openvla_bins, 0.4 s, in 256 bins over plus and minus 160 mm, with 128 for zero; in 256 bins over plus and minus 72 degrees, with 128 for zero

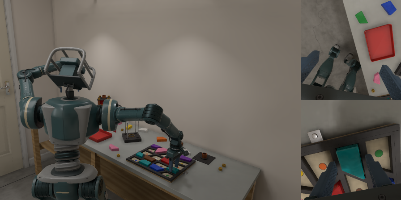R 138 403 1338, -6 96 26, -63 17 -76, 52. L -596 -71 1662, -4 97 26, 93 -7 37, 110. Base. Camera 764, 4 -96 -26

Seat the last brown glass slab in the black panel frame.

134 100 148 128 117 125 121 128 128 128 128 128 128 255 128 128 128
